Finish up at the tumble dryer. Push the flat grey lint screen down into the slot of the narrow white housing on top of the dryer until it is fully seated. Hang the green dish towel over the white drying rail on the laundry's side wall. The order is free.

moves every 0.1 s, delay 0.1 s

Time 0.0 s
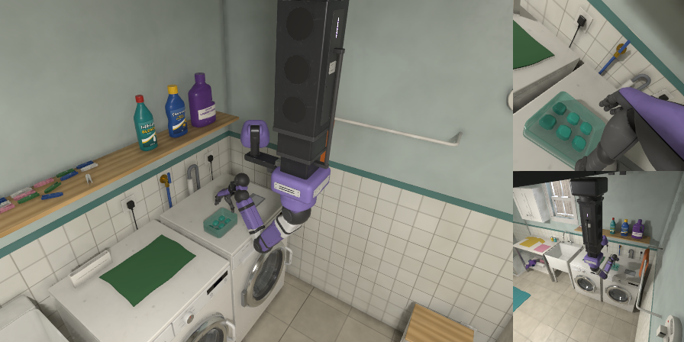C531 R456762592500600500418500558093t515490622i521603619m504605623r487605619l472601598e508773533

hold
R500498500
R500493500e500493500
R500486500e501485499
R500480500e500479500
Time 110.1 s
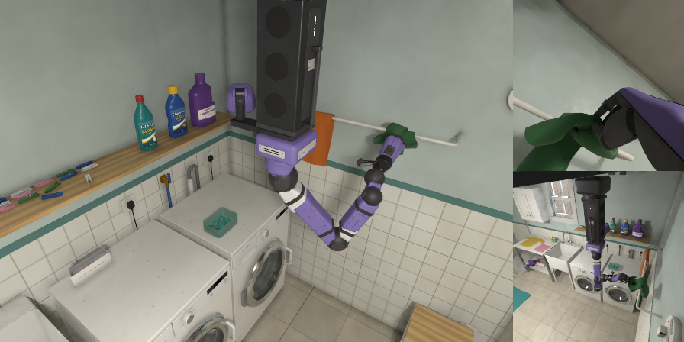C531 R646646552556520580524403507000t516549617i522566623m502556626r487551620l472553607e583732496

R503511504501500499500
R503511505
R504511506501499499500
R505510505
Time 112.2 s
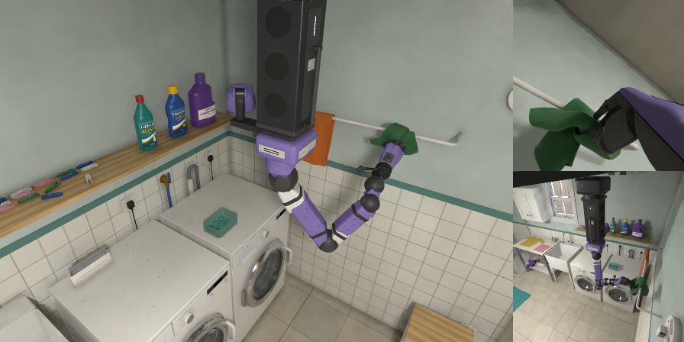C531 R648654555556516581521402505022t516534621i521573623m503569625r486572621l470573608e575738500

Rt500492500i500504500m501506499r501507499l501507498
hold
Rt500501500
hold
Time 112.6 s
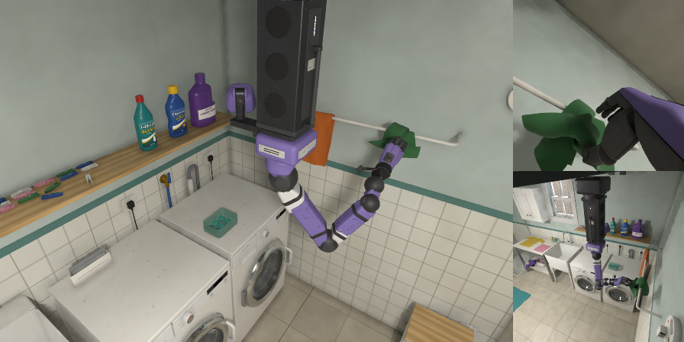C531 R648654555556516581521402505061t515509623i521586623m504585623r488584620l472586605e575738500

hold
hold
hold
hold
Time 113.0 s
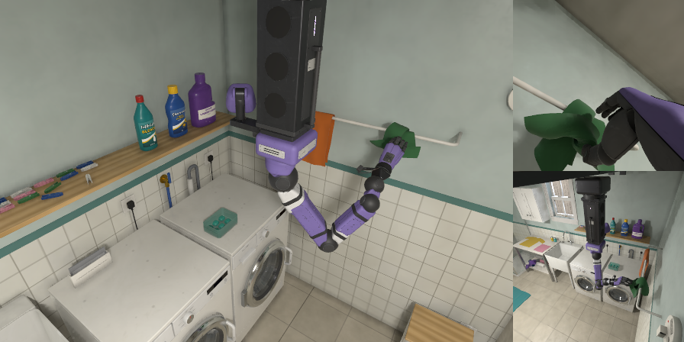C531 R648654555556516581521402505060t515510622i521585623m504585623r488586620l472587605e575738500

hold
hold
hold
hold
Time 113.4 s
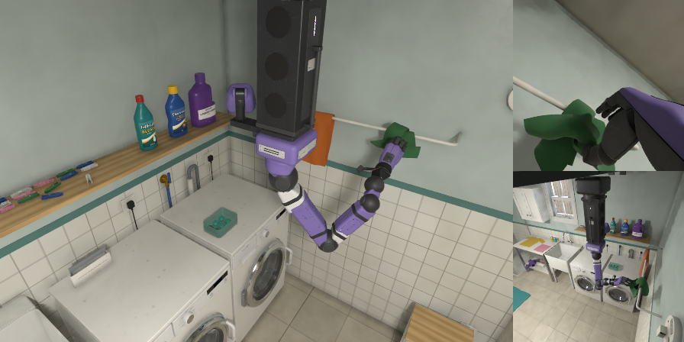C531 R648654555556516581521402505060t515510622i521585623m504585623r488586620l472587605e575738500

hold
hold
hold
hold
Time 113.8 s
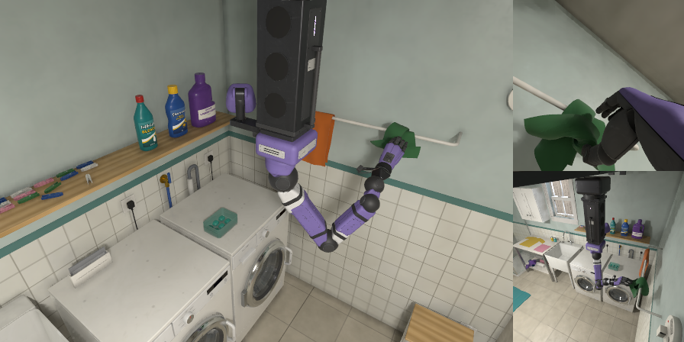C531 R648654555556516581521402505060t515510622i521585623m504585623r488586620l472587605e575738500

R500503499
R499507497
R497510496501501500500
R496512495
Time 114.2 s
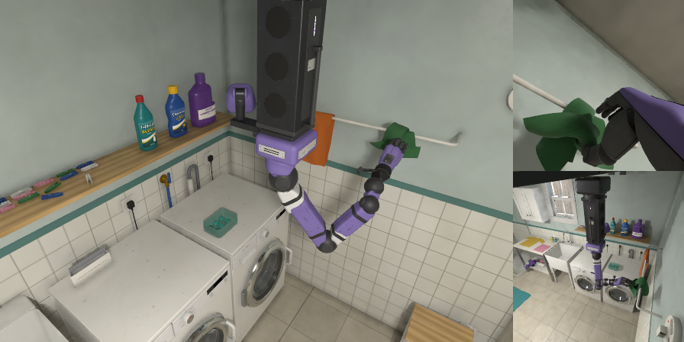C531 R648656555556516581521402505060t515510622i521585623m504585623r488586620l472587605e574739500

R496512495501501499500
R496512494502501499500
R495512495502501499500
R494511494502501499500
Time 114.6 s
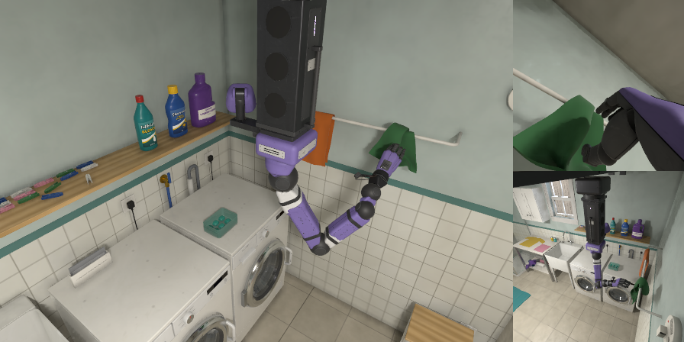C531 R646661552558514581521402502060t515510622i521585623m504585623r488586620l472587605e567743500

R493509493502502499500
R492509493503503499500
R492508493504503499500
R491508491504503499500
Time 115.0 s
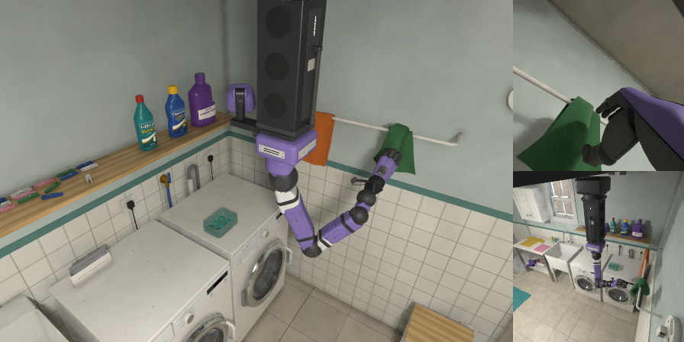C531 R643665549561510579519402497060t515510622i521585623m504585623r488586620l472587605e559747501

R489507487506503498500
R485507482508504497500
R483506479510505496500
R482505477511506496500
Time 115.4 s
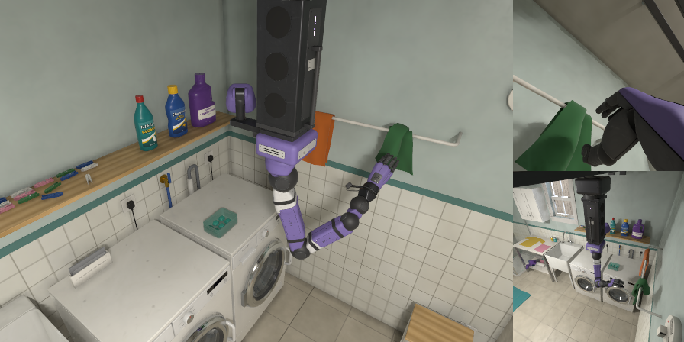C531 R638668543565500576515402487060t515510622i521585623m504585623r488586620l472587605e547751502

R485503481509505497500
R490502486506503498500
R495500493503501498500
hold
